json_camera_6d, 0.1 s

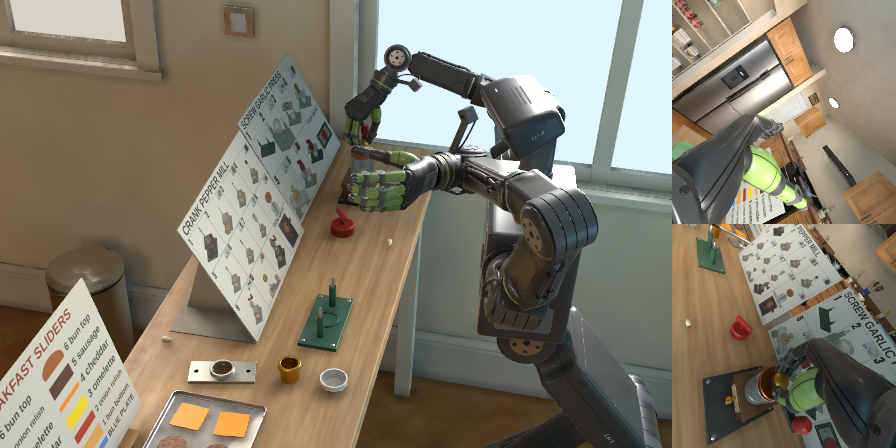R 70 -207 2330, -1 83 56, -85 29 -45, 19, tips 14 31 124, 24 64 125, 6 66 126, -10 40 62, -21 40 55. L 35 -93 1484, -98 -17 -6, 2 -48 88, 96, tips 15 12 123, 21 -106 124, 4 -106 125, -13 -107 122, -28 -104 102. Base. Camera 1291, 1 -83 -56
{"right": {"position": [0.070, -0.207, 2.330], "rotation": [0.531, 0.475, -0.701, -0.847, 0.290, -0.445], "gripper": 0.019, "thumb": [0.014, 0.031, 0.124], "index": [0.024, 0.064, 0.125], "middle": [0.006, 0.066, 0.126], "ring": [-0.010, 0.040, 0.062], "little": [-0.021, 0.040, 0.055]}, "left": {"position": [0.035, -0.093, 1.484], "rotation": [0.178, -0.860, -0.477, 0.024, -0.481, 0.876], "gripper": 0.096, "thumb": [0.015, 0.012, 0.123], "index": [0.021, -0.106, 0.124], "middle": [0.004, -0.106, 0.125], "ring": [-0.013, -0.107, 0.122], "little": [-0.028, -0.104, 0.102]}, "base": [0.000, 0.000, 0.000]}

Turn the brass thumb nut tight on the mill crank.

{"right": {"position": [0.070, -0.208, 2.330], "rotation": [0.530, 0.478, -0.701, -0.848, 0.287, -0.445], "gripper": 0.004, "thumb": [0.018, 0.054, 0.115], "index": [0.022, 0.051, 0.121], "middle": [0.005, 0.051, 0.120], "ring": [-0.010, 0.040, 0.059], "little": [-0.021, 0.040, 0.053]}, "left": {"position": [0.034, -0.093, 1.484], "rotation": [0.177, -0.860, -0.479, 0.025, -0.483, 0.875], "gripper": 0.096, "thumb": [0.015, 0.012, 0.123], "index": [0.021, -0.106, 0.124], "middle": [0.004, -0.106, 0.125], "ring": [-0.013, -0.107, 0.122], "little": [-0.028, -0.104, 0.102]}, "base": [0.000, 0.000, 0.000]}
